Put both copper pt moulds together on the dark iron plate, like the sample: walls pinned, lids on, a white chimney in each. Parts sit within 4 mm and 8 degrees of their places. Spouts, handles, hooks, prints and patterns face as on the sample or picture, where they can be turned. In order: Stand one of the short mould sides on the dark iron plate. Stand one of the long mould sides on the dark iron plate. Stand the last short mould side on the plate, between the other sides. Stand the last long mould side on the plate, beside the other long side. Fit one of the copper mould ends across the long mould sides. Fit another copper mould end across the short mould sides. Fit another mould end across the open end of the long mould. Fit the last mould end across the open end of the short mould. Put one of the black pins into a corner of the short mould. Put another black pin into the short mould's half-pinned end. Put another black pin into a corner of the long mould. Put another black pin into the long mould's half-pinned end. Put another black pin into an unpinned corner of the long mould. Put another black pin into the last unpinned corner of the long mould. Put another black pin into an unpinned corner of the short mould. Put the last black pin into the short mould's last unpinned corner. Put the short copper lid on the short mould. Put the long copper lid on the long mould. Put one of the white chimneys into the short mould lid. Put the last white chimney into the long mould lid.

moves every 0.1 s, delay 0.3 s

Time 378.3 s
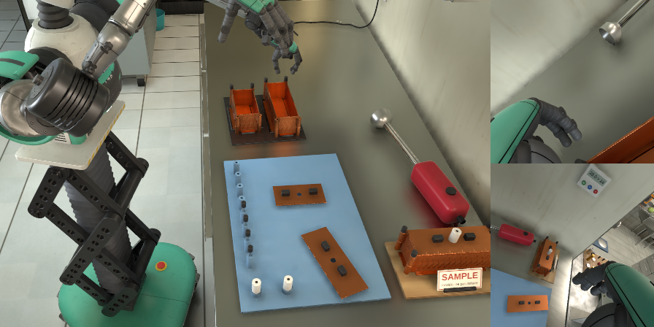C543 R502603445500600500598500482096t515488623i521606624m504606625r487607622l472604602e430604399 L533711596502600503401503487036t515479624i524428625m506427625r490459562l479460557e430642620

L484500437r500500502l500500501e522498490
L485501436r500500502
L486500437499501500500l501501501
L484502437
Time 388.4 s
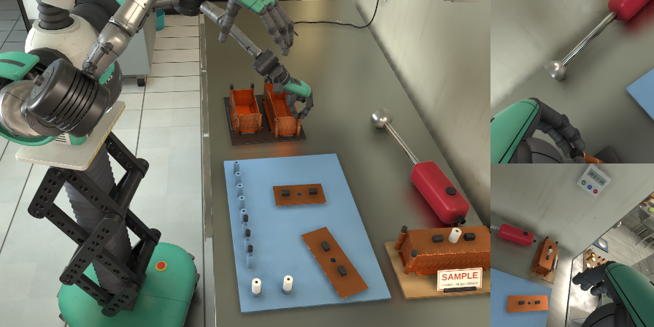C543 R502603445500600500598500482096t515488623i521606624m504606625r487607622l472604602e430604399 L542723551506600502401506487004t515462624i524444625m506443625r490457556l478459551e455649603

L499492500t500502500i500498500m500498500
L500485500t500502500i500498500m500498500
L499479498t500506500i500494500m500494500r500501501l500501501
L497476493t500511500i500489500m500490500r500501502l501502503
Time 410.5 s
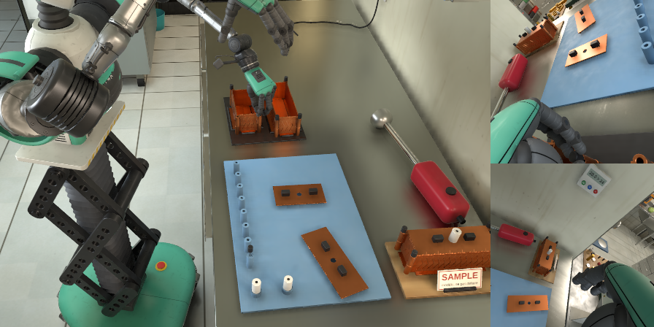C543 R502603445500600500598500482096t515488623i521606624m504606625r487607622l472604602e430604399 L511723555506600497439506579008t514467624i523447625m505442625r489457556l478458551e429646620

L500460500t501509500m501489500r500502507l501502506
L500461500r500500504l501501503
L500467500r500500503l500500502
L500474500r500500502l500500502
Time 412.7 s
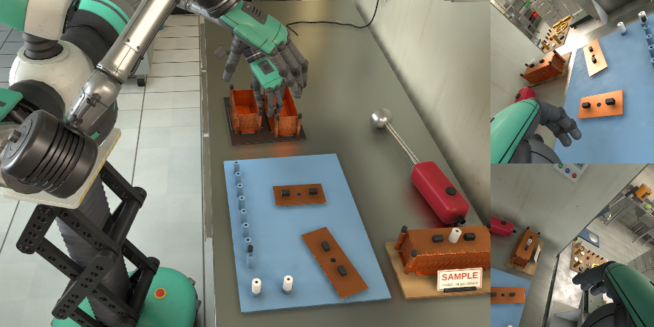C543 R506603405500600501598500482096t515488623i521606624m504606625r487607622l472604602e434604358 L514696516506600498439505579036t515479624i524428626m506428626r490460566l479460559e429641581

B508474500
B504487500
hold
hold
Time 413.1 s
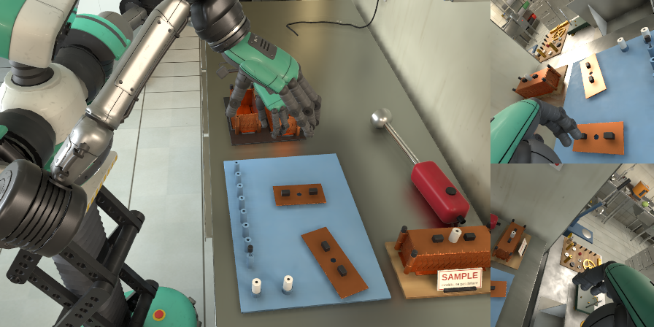C543 R508603385500600501598501482096t515488623i521606624m504606625r487607622l472604602e435604340 L516696495506600498439505579036t515479624i524428626m506428626r490460566l479460559e431641563

hold
hold
L500499496
hold
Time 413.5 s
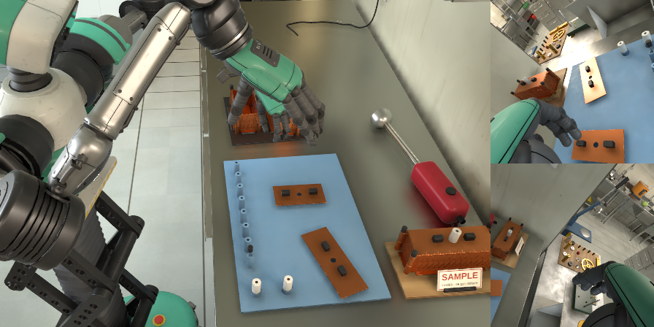C543 R508603386500600500598500482096t515488623i521606624m504606625r487607622l472604602e435604340 L517696495506600497439506579036t515479624i524428626m506428626r490460566l479460559e431641562

hold
hold
hold
hold
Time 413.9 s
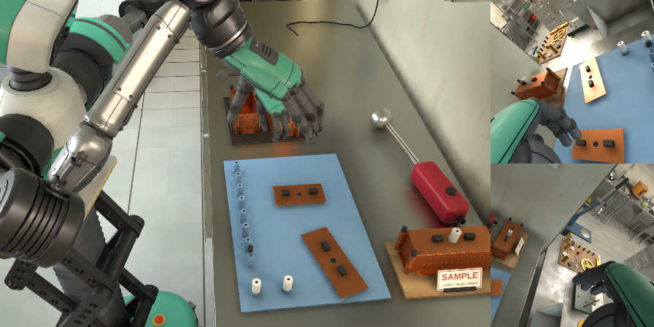C543 R508603384500600501598500482096t515488623i521606624m504606625r487607622l472604602e435604339 L517696494506600498439505579036t515479624i524428626m506428626r490460566l479460559e431641562

L500496497
L499493493500502500500
L496496480500506500500
L493502467500511501500
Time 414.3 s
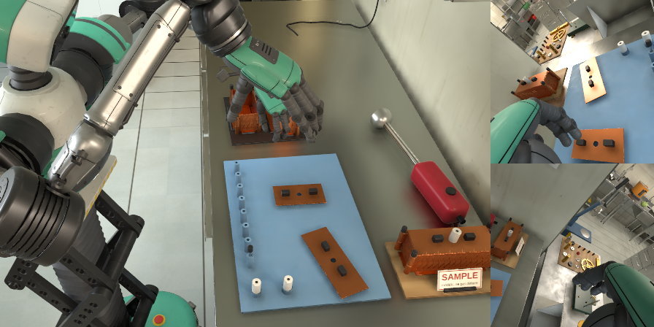C543 R508603385500600500598500482096t515488623i521606624m504606625r487607622l472604602e435604339 L517696495506600497439506579036t515479624i524428626m506428626r490460566l479460559e431641562

L491509451501516501500
L489514441501519501500
L488517435501520501500
L488517434501520502500e543514471
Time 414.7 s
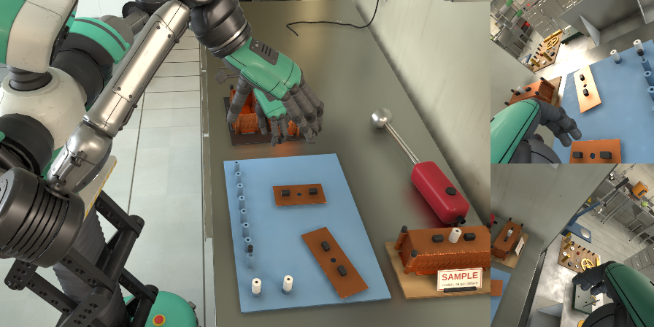C543 R508603385500600500598500482096t515488623i521606624m504606625r487607622l472604602e435604339 L514695485505600497448505585036t515479624i524428626m506428626r490460566l479460559e439643559

L487517434501521501500e544515464
L487517434500521501500e541514461
L486518435501520501500
L488517437501519501500
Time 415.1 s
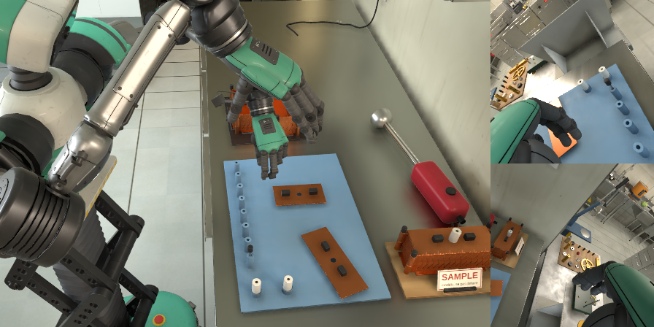C543 R508603385500600500598500482096t515488623i521606624m504606625r487607622l472604602e435604339 L509702458502600498475502597036t515479624i524428626m506428626r490460566l479460559e457650547

L489518445500517500500
L491519457500514500500
L495516474500508500500
L497513489500504500500
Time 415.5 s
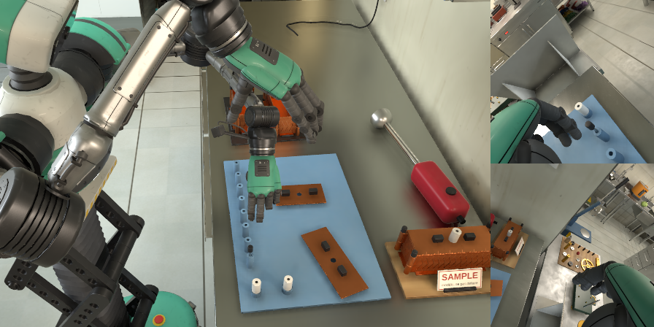C543 R508603385500600500598500482096t515488623i521606624m504606625r487607622l472604602e435604339 L504710431500600500504500600036t515479624i524428626m506428626r490460566l479460559e471657527

L499508498
hold
hold
hold
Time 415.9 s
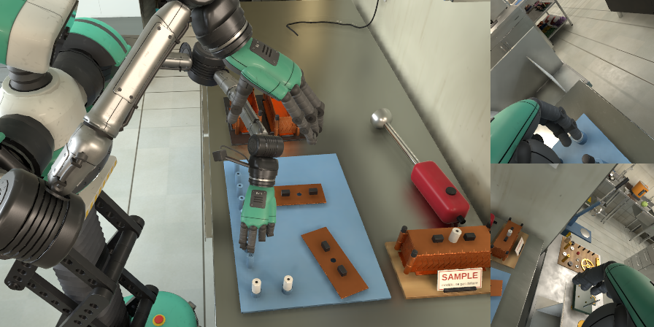C543 R508603384500600500598500482096t515488623i521606624m504606625r487607622l472604602e435604339 L502717421499600500515500599036t515479624i524428626m506428626r490460566l479460559e474660520

L501503499t500498500i500504500m500503500
L501508499t500495500i500506500m500505500
L501512500500499499500i500506500m500505500
L501513501t500496501i500507500m500506500e500502499
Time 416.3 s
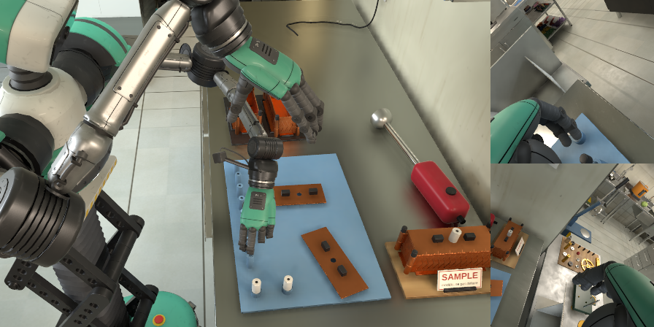C543 R508603385500600500598500482096t515488623i521606624m504606625r487607622l472604602e435604339 L502717421500600500515500599036t515479624i524428626m506428626r490460566l479460559e474660520

L501511501t500497501i500506500m500506500
L500507500t500496500i500507500m500506500
L499504500t500494500i500507500m500506500
Lt500494500i499507500m500506500
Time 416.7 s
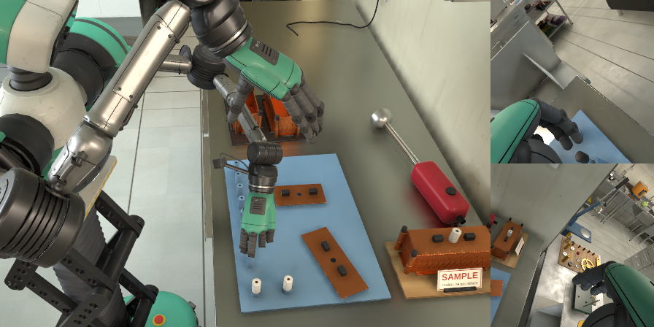C543 R508603385500600500598500482096t515488623i521606624m504606625r487607622l472604602e435604339 L502722421500600500514500599024t515474625i524436626m506434626r490460566l479460559e473662519

L500500500t500494500i499507500m500506500
Lt500494499i500507499m500506499
Lm500506499
Lt500494499i499503499m500502499
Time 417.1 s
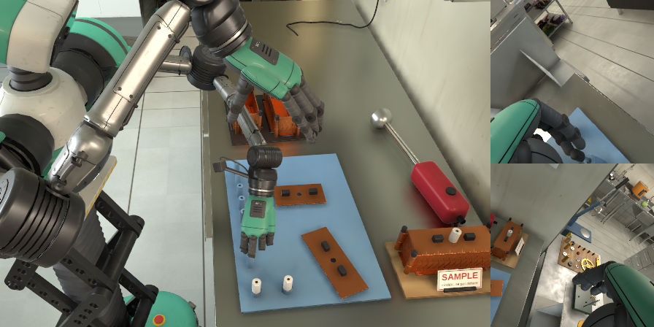C543 R508603385500600500598500482096t515488623i521606624m504606625r487607622l472604602e435604339 L502724421500600500514500599010t515468625i524444626m506442626r490460566l479460559e473662519

Lt501489496i498504498m499504497r500499498l500500498
L500499500t502483494i498506497m499506496r500500497
L500497500i498507497l501500497
L500494500m500508496r500500497
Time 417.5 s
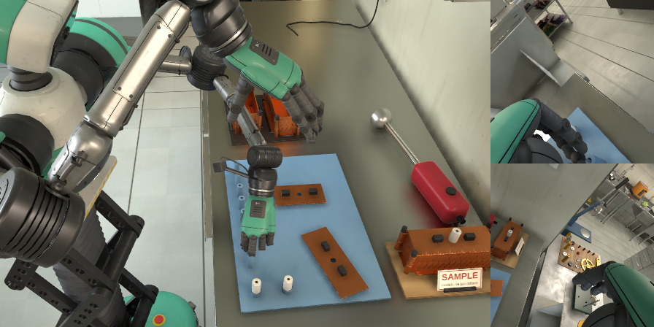C543 R508603385500600500598500482096t515488623i521606624m504606625r487607622l472604602e435604339 L502724421500600500514500599005t515466625i524448626m507444626r490460566l479460559e473662519

L500490500t501487496r500500497l501499498
L500484500l500500498
L500473500r500500497l500500498
L500463501
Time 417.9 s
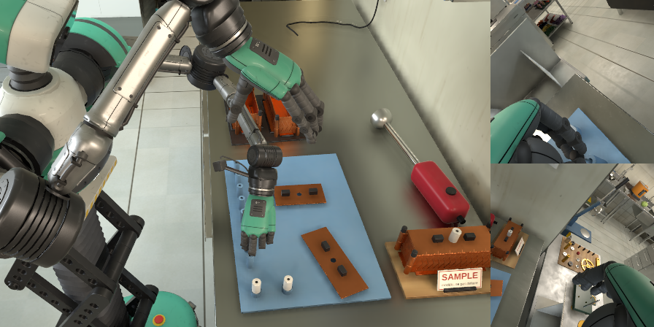C543 R508603385500600500598500482096t515488623i521606624m504606625r487607622l472604602e435604339 L502722421500600500514500599003t515464624i524448625m506444625r490460562l479460556e473661519

L499463506t501486495r500499497l500499498
L498469514500501501500e498485512
L498475530500502501500e491486524
L498478545500503500500r500499498l500499498e483488534
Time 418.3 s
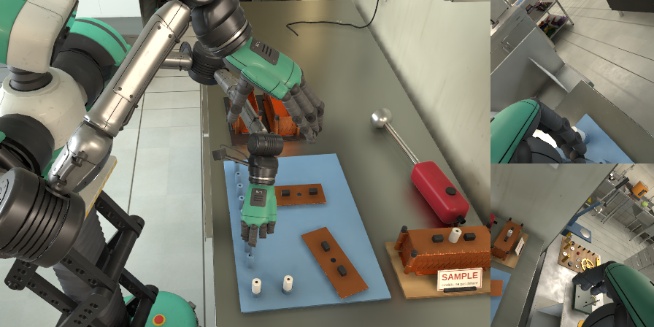C543 R508603385500600500598500482096t515488623i521606624m504606625r487607622l472604602e435604339 L502710421501600500514500599003t515464624i523448625m506444625r490460559l479460554e474657522

L497484556500503500500e476491540
L496488562500503501500e471491541
L496491564500503501500r500498499
L496493564501503501500
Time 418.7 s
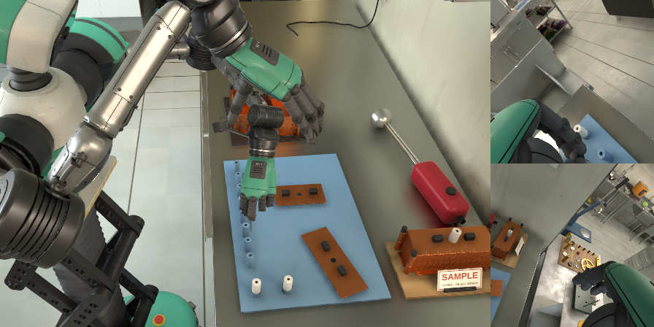C543 R508603384500600501598500482096t515488623i521606624m504606625r487607622l472604602e435604339 L502700436501600500517500599003t515464624i523448625m506444625r490459557l478459552e467651535

L496496564501503501500
L496497564501504501500
L496498565500504501500
L497499565500503500500
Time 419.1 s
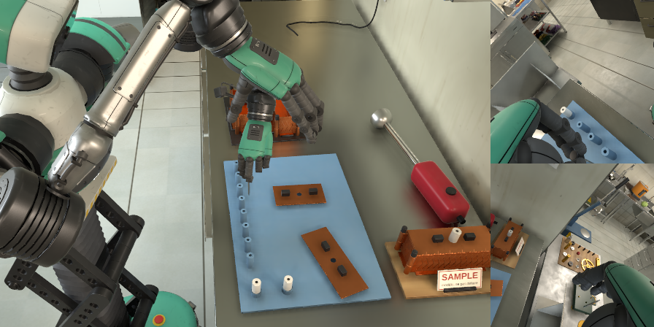C543 R508603385500600500598500482096t515488623i521606624m504606625r487607622l472604602e435604339 L500696462501600500521500598003t515464624i523448625m506444625r490457556l478458551e453648550

L497501565501503500500
L497500565501503501500
L496501564501504501500
L496501564
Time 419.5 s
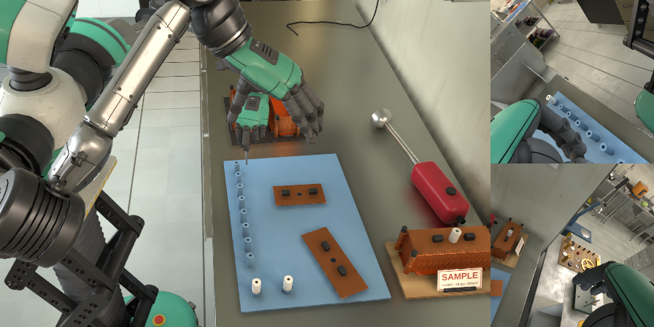C543 R508603385500600501598500482096t515488623i521606624m504606625r487607622l472604602e435604339 L499695489501600499526500597003t515464624i523448625m506444625r490457556l478458551e438644559

L497502565500503500500
L497502565500504500500
L496503564501504501500
L497504564501503501500
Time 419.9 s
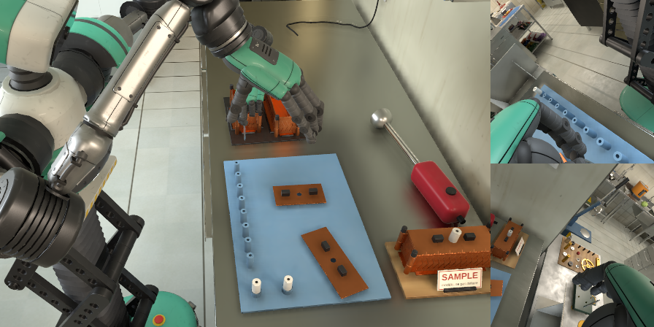C543 R508603385500600501598500482096t515488623i521606624m504606625r487607622l472604602e435604339 L498696516501600500530500595003t515464624i523448625m506444625r490457556l478458551e429640563

L497506562501503500500
L497507557501503500500
L498509546
L498511534501502501500
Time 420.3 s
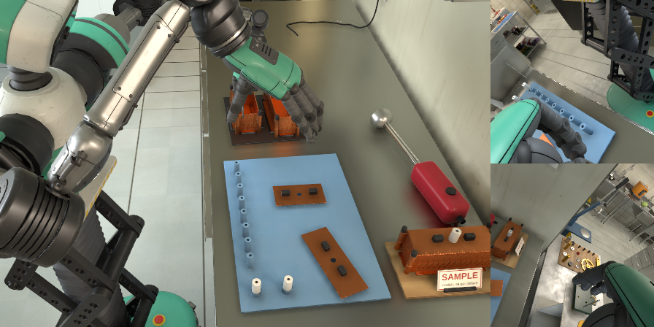C543 R508603385500600500598500482096t515488623i521606624m504606625r487607622l472604602e435604339 L496697543500600499534501594003t515464624i523448625m506444625r490457556l478458551e427640564

L499513520
L500511508
L500506502
L500502500
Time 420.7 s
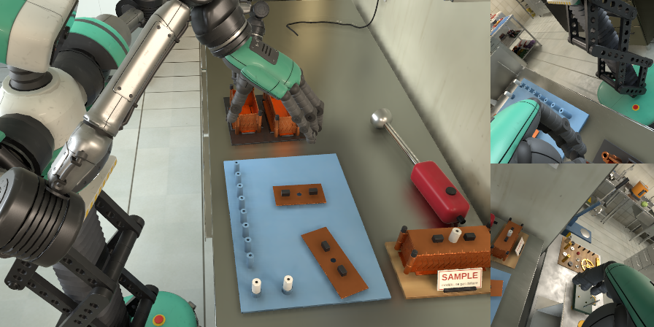C543 R508603385500600500598500482096t515488623i521606624m504606625r487607622l472604602e435604339 L495701561500600499537501593003t515464624i523448625m506444625r490457556l478458551e430641563

hold
hold
hold
hold
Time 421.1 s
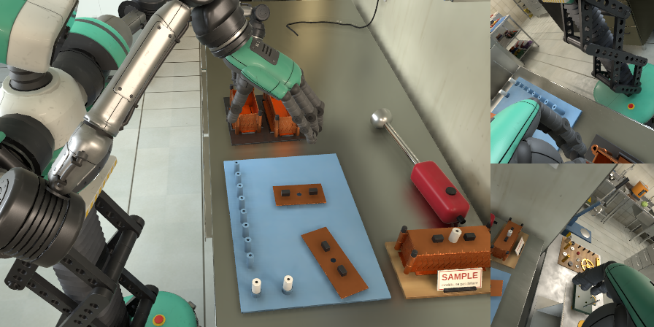C543 R508603385500600500598500482096t515488623i521606624m504606625r487607622l472604602e435604339 L495703562500600500538500593003t515464624i523448625m506444625r490457556l478458551e430642562

L500500499t500487496i499505498m499509496
hold
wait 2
L498500494499500500500
L497501488498500501500
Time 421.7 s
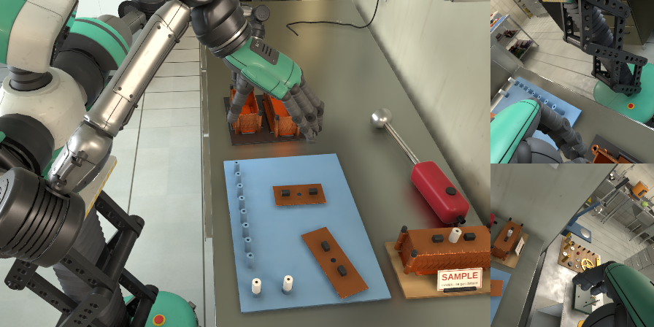C543 R508603385500600500598500482096t515488623i521606624m504606625r487607622l472604602e435604339 L495703561500600500538500593002t515464624i524449625m505444625r490457556l478458551e430642562

L495502484497500501500
L494503483497500501500
L495503486
L497503491499500501500
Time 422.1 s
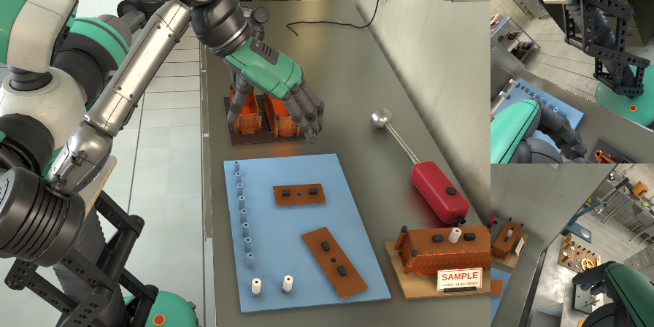C543 R508603385500600500598500482096t515488623i521606624m504606625r487607622l472604602e435604339 L494704557499600498538503593002t515464624i524449625m505444625r490457556l478458551e429641563

L498504496
L500505498499500500500
L500505500
L500505500t499487495
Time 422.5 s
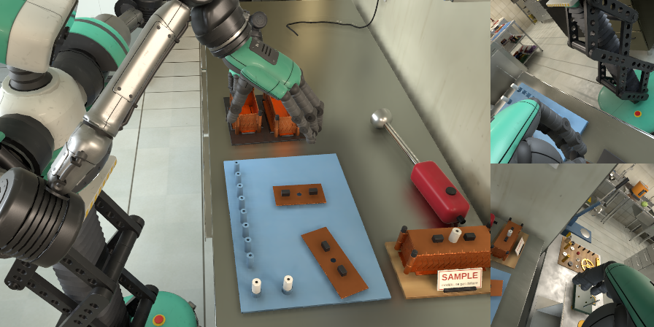C543 R508603385500600500598500482096t515488623i521606624m504606625r487607622l472604602e435604339 L493705553498600496538505593002t515464624i524449625m505444625r490457556l478458551e428641563

L500505500
L500504500
L500502500
hold
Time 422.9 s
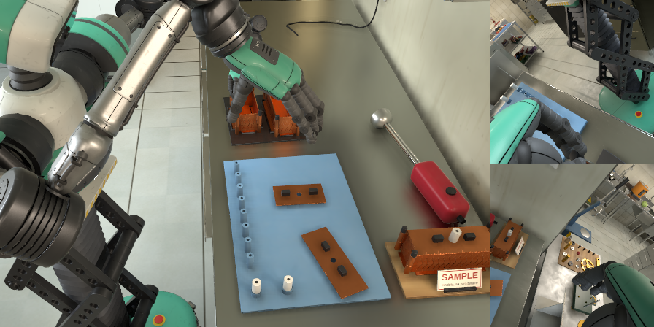C543 R508603385500600500598500482096t515488623i521606624m504606625r487607622l472604602e435604339 L493708553498600495538505592002t515463624i524449625m505444625r490457556l478458551e428641563

hold
L500504500
L500510500
L500517500m500510495
L500521500
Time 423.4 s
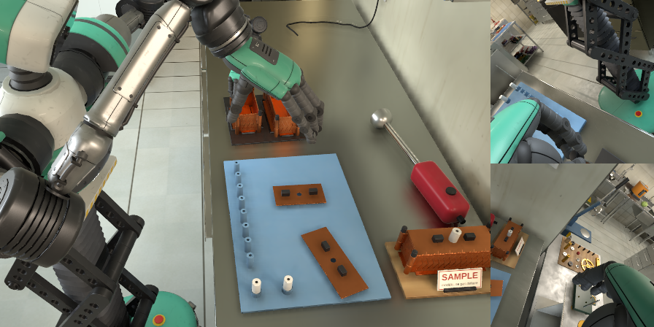C543 R508603385500600500598500482096t515488623i521606624m504606625r487607622l472604602e435604339 L493708553498600495538505592002t515463624i524449625m505444625r490457556l478458551e429642563

L500523500
L500522500
L500517500
L499511500
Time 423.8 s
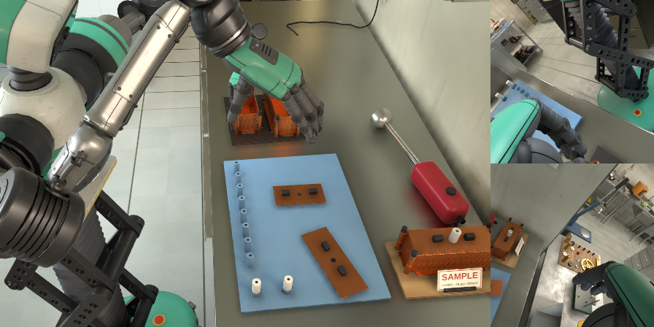C543 R508603385500600500598500482096t515488623i521606624m504606625r487607622l472604602e435604339 L493716553498600495538505592002t515464624i524449625m505444625r490457556l478458551e431644562

L499506500
hold
hold
hold
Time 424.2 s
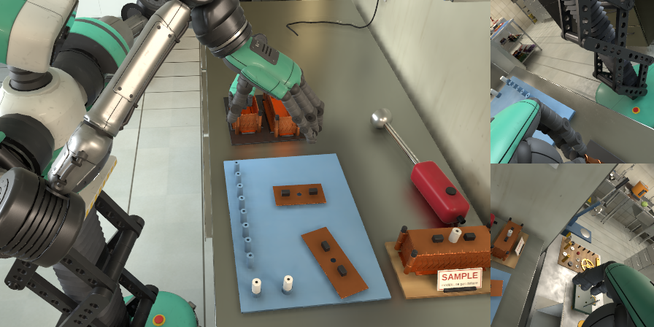C543 R508603385500600500598500482096t515488623i521606624m504606625r487607622l472604602e435604339 L493723553498600495538505592002t515464624i524449625m505444625r490457556l478458551e432646562

L500501499t499494498i499502499m500505497
Lt500499500i500501500m500501500
Lt500501500i500499500m500499500
L500498500t500501500i500498500m500498500
L500492500t500502500i500497500m500498500
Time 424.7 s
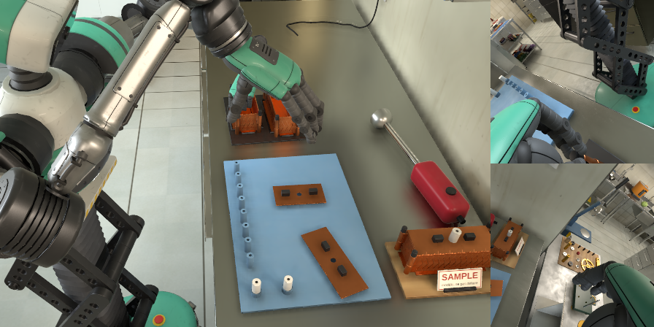C543 R508603385500600500598500482096t515488623i521606624m504606625r487607622l472604602e435604339 L493723553498600495538505592004t515464624i524448625m505444625r490457556l478458551e432646562

L500486500t500502500i500497500m500497500
L501481499t500508500i500487500m500491500r500502504l500501503
L502480495500499500500t500513500i500483500m500487500
L507484484500497500500t500513500i500483500m501487500r500502507l501502506
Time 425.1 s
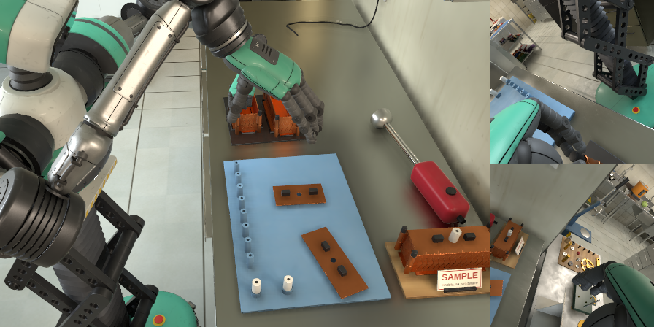C543 R508603385500600500598500482096t515488623i521606624m504606625r487607622l472604602e435604339 L493720553498600495538505592009t515467624i524446625m505441626r490457556l478458551e431645562

L513491472500494500500t500507500l500501503
L521498459500492500500l500500503
L525503450501491500500r500500502l500500502
L527507445501490500500r500500502
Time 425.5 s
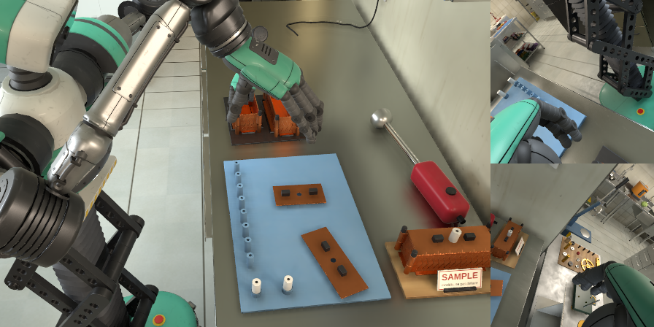C543 R508603385500600500598500482096t515488623i521606624m504606625r487607622l472604602e435604339 L496714546499600495534505594038t515480624i524427625m506427626r490459562l478460556e430643562

L528509444501489499500
L528511444501489499500r500500502l501500501
L527512444501489499500e522512488
L527513444501489499500e525512485
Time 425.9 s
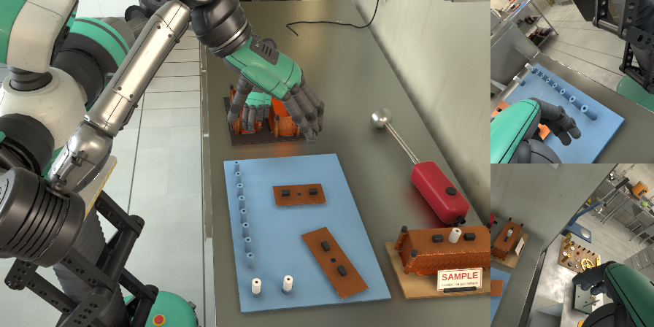C543 R508603385500600500598500482096t515488623i521606624m504606625r487607622l472604602e435604339 L507716524499600497520503598039t515480624i524426625m506426626r490459565l478460558e437648560

L528513444501490499500l500501501e526513482
L527514445501490499500e528514479
L526514448501490499500
L522516457501491499500
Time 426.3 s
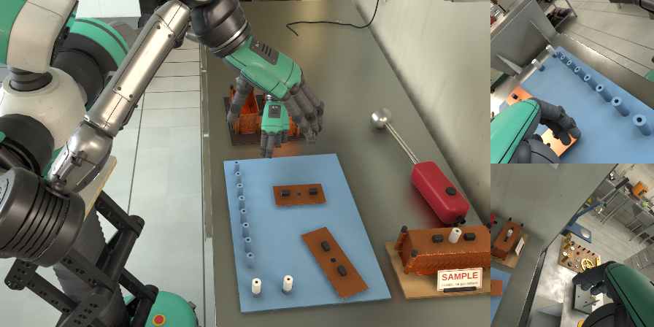C543 R508603385500600500598500482096t515488623i521606624m504606625r487607622l472604602e435604339 L518722501499600498505502600039t515480624i524426625m506426626r490459566l479461559e448653553

L517516467501493499500
L509515481
L503513492
L501508499
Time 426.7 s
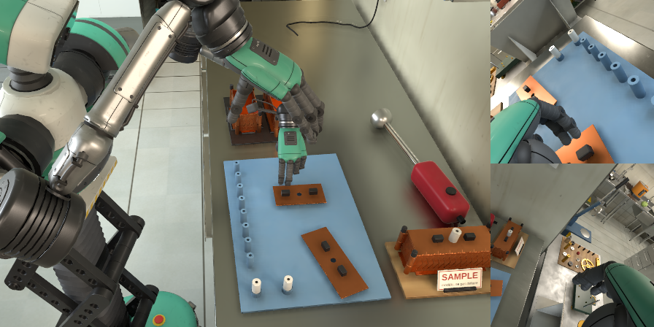C543 R508603385500600500598500482096t515488623i521606624m504606625r487607622l472604602e436604340 L528728482500600500492500600039t515480624i524426625m506426626r490459566l479461560e458659544

hold
L500500501500499500500
hold
hold
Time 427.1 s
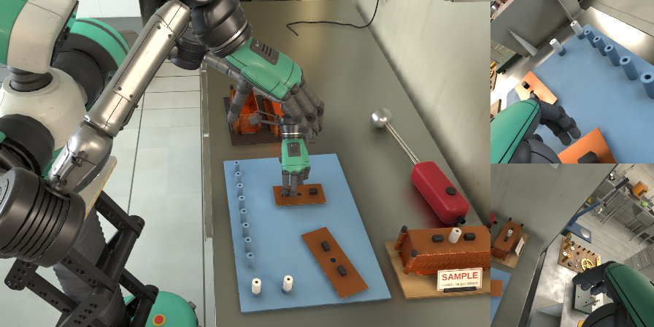C543 R508603385500600500598500482096t515488623i521606624m504606625r487607622l472604602e436604340 L529731480500600500491500600039t515480624i524426625m506426626r490459566l479461560e459661542

L500504500t500497500i500502500m500503500
L499508500500501500500t500495500i500504500m500506500
L499512500i500504500
L500513500t500496500i500504500m500506500
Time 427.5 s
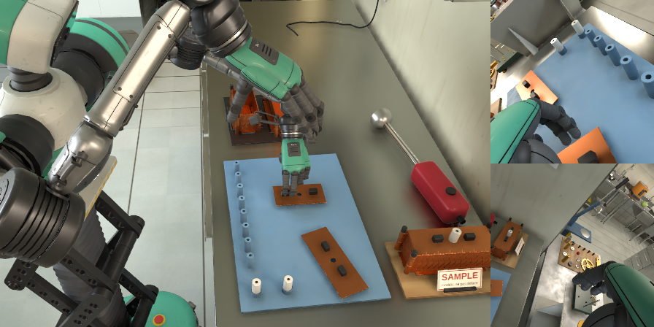C543 R508603385500600500598500482096t515488623i521606624m504606625r487607622l472604602e436604340 L529732480500600500490500600038t515479624i524426625m506426626r490459566l479461560e459661542

L500512500t500496500i500504500m500506500
L500509500t500496500i500504500m500506500
Lt500496500i500504500m500506500
Lt500496500i500504500m500506500
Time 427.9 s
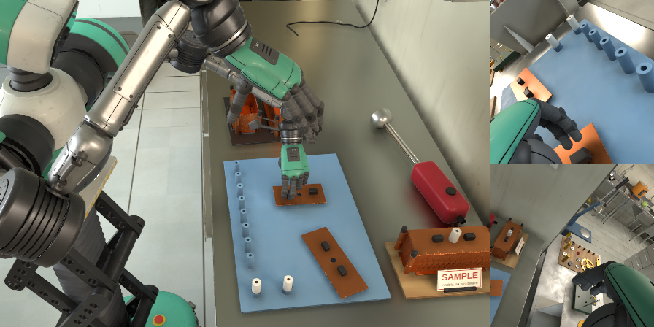C543 R508603385500600500598500482096t515488623i521606624m504606625r487607622l472604602e436604340 L528737480500600500491500600026t515474624i524432625m506434626r490459566l479461560e459663540

Lt500496500i500504500m500506500
Lt500496500i500504500m500506500
Lt500495500i500505500m500500499
Lt500500499i500505500
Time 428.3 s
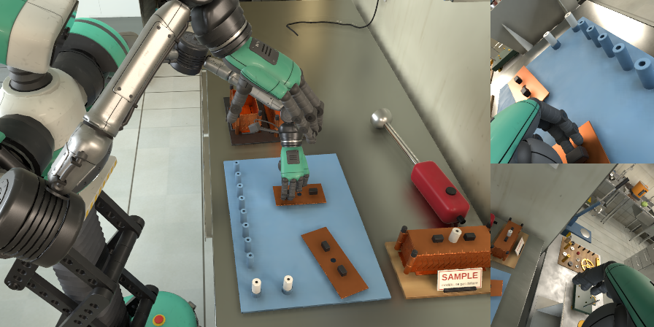C543 R508603385500600500598500482096t515488623i521606624m504606625r487607622l472604602e436604340 L528738480500600500491500600016t515469624i524437625m506441626r490459566l479461560e459664540

Lt500500499i500505500
Lt500499500i500501500
Lt501490498i499502499m500504499r500500499l500500499
Lt502481495i499504498m499507498r500500497l501500497
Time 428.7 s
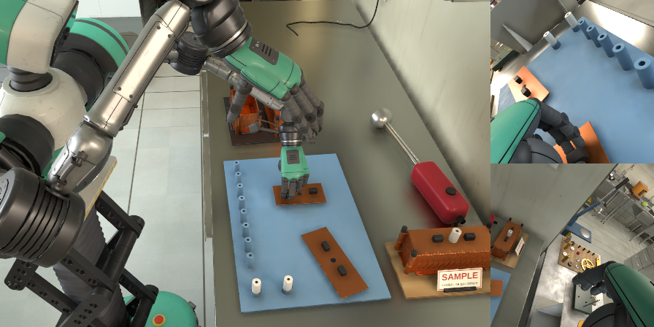C543 R508603385500600500598500482096t515488623i521606624m504606625r487607622l472604602e436604340 L528738480500600500491500600013t515469624i524442626m506441625r490459566l479461560e459664540

L500498500t502478492i498508496m499509496
L500495500t502480493i498509497m499509496r500500497l501499497
L500489500i498510496m500510495r500500497l501499497
L500483500
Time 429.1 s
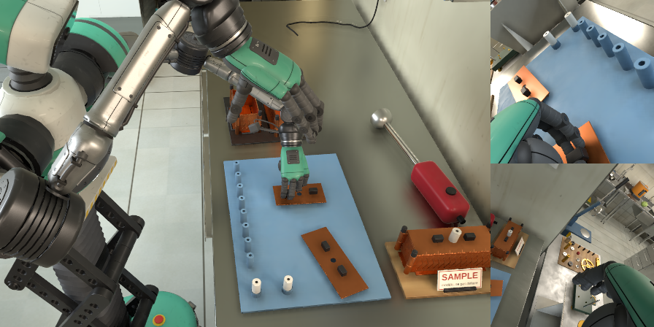C543 R508603385500600500598500482096t515488623i521606624m504606625r487607622l472604602e436604340 L528738480500600500491500600009t515466624i524441625m506442625r490460564l479461557e459664540

L499473502500499500500r500500497l500500498
L498465506500496500500i499509497r499500497l500500498e493482513
L494463516500491499500
L490466527500484499500r500499497l500499498
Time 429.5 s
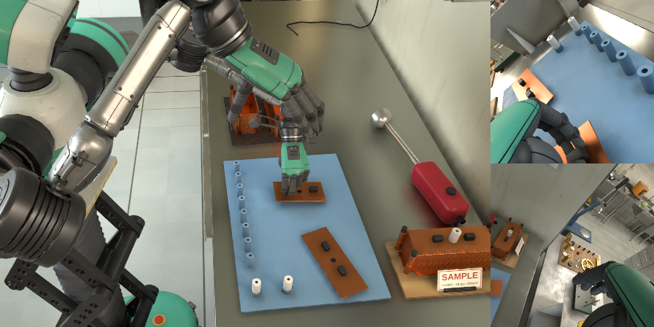C543 R508603385500600500598500482096t515488623i521606624m504606625r487607622l472604602e436604340 L528732481500600500491500600009t515466624i524442625m507442625r491460561l479460554e458661542

L485472541499477499500
L482475550499472498500
L480481555500470498500
L480486557501469498500r499499499l500499499
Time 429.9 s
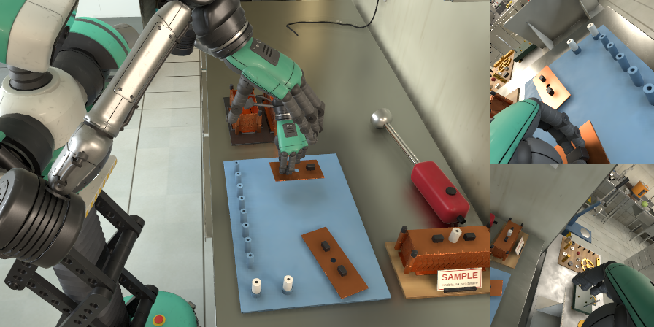C543 R508603385500600500598501482096t515488623i521606624m504606625r487607622l472604602e435604339 L525718491501600500469500595009t515466624i524442625m507442625r490459557l479459552e447652553

L480490557501468498500
L480492557501468498500
L480494557501468498500e454477506
L480496558502467498500
